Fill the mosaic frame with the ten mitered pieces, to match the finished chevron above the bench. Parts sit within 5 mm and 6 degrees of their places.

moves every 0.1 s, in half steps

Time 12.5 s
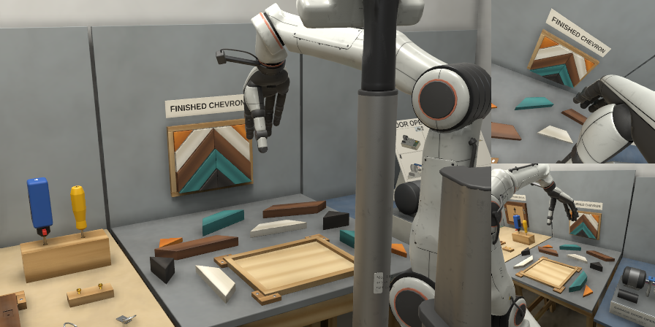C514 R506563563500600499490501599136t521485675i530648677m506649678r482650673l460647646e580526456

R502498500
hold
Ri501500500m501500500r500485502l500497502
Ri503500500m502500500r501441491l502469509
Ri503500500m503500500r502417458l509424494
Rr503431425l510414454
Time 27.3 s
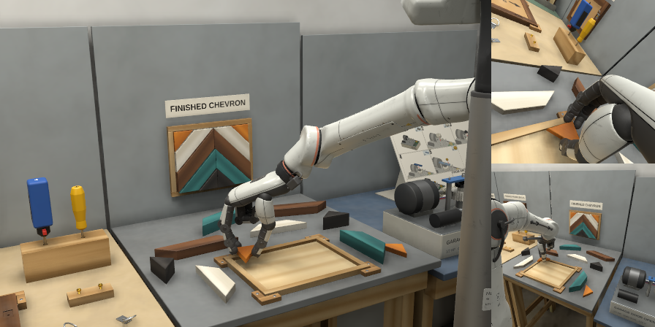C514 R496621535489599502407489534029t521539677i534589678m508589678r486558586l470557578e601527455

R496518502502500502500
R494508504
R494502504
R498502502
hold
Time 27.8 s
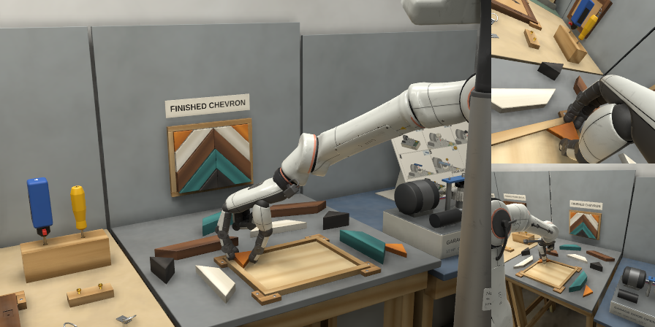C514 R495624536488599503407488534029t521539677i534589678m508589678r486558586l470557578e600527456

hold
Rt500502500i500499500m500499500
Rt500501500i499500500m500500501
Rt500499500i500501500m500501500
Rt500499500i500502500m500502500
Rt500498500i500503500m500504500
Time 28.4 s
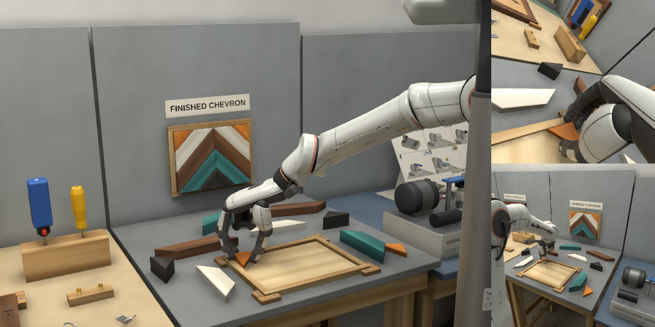C514 R495624536488599503407487534031t521537677i534590678m508589678r486558586l470557578e600527456

Rt500497500i500504500m500504500
Rt500493500i500510500m500509500r500500503l500500502
Ri500510500l501498503
Rt501493500i500506500r500498504l501498504
Ri500501500m500501500r500500503l501499503
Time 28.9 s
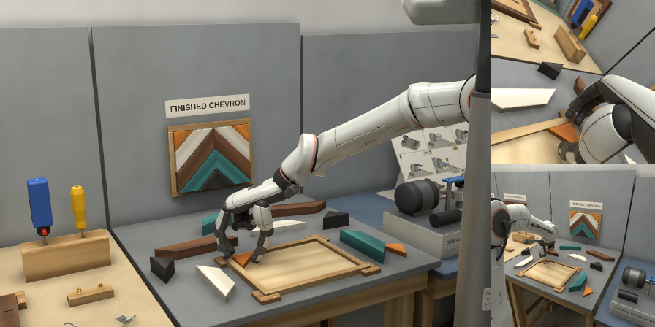C514 R495625536488599503407488534046t521533677i534601678m508599678r486557590l470555581e600527456

Ri500498500r500500503l500500502
Rr500500503l500500502
hold
Rt500498500
R502490498
R502472500
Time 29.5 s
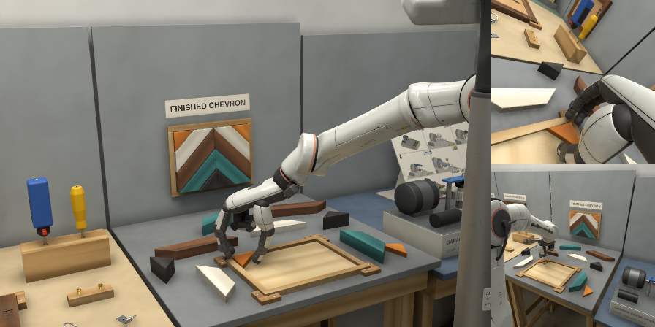C514 R495624536488599503407488534048t521530676i534599678m508599678r486557594l470555584e600527456

R514454502500508500500t500502500
R538450503498520500500t500504500
R564460503494534500500t500504500
R582478507494546498500
R592490509494552496500
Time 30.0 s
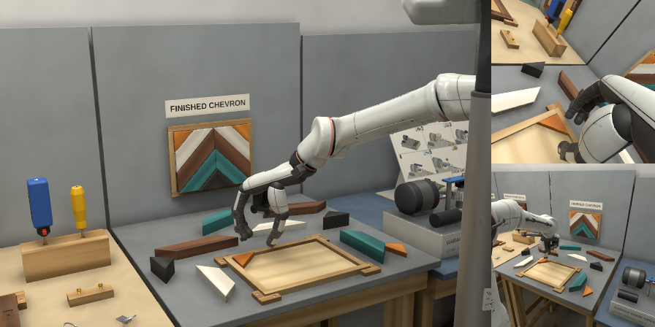C514 R507614537489599502418490556044t521534676i534599678m508599678r486557594l470555584e609526446

R594492509494552496500
R596492508494554496500
R600494508496556494500
R602494508496556494500
R604494508496558494500
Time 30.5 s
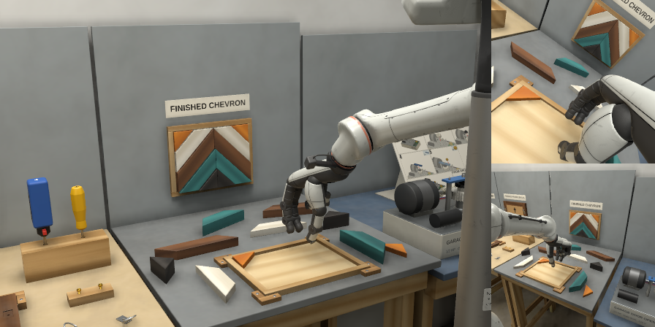C514 R534613539491600501457495590044t521534676i534599678m508599678r486557594l470555584e621528431

R602498510496558492500
R602502510496558492500
R604502510496558492500
R604504508496558492500
R602504508496558492500
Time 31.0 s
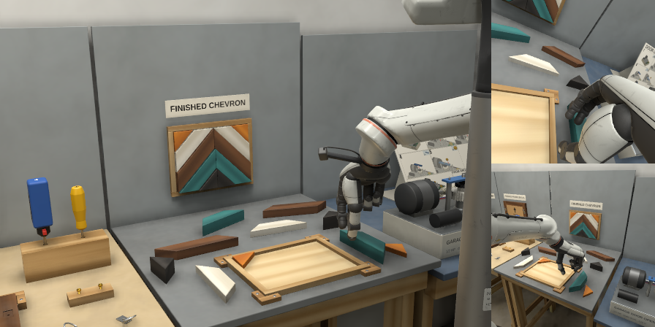C514 R562613541494600500511500599044t521534676i534599678m508599678r486557594l470555584e625530424

R602504508496556492500
R598506508496552492500
R588510509496544492500
R574514507498534492500
R556516505498522494500
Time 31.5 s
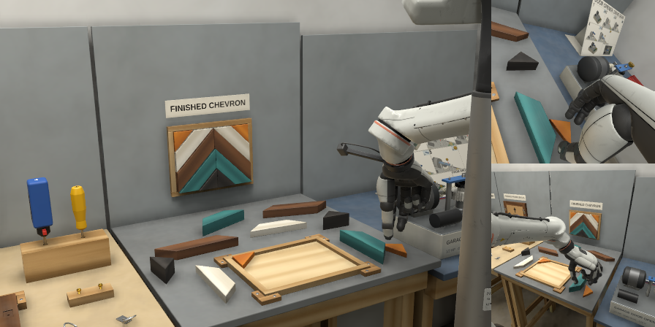C514 R587615543498600499553502585044t521534676i534599678m508599678r486557594l470555584e621529423

R538514503500512496500
R520510502500506496500
hold
hold
hold
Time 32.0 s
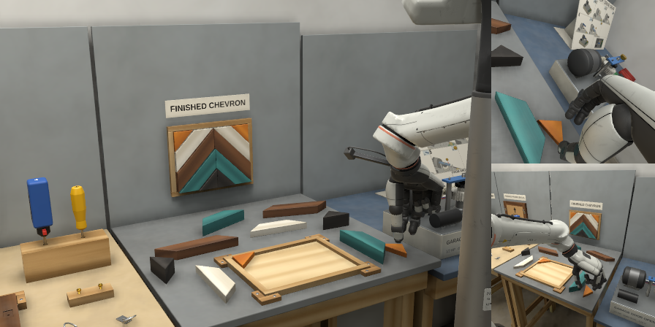C514 R592617543499600499558501581044t521534676i534599678m508599678r486557594l470555584e620529423

hold
hold
R500500500
R498500500
hold
hold
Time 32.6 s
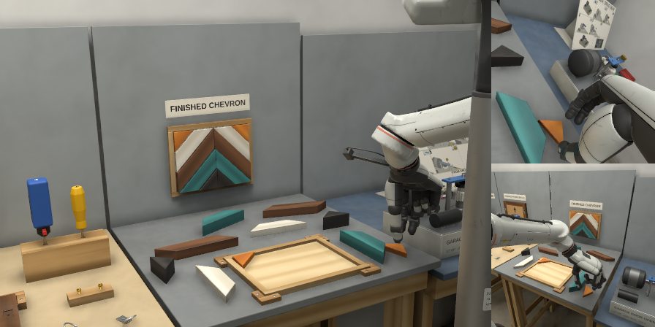C514 R591617543500600499558501581044t521534676i534599678m508599678r486557594l470555584e620529424

R500502512500510500500i500499500
R498504522500518500500t500502500m500499500
R496508524498518500500t500503500i500498500r500501497l500501497
R496510518500516500500t500501500i500499500r499500500l500501500
R498516510500510500500i500501500
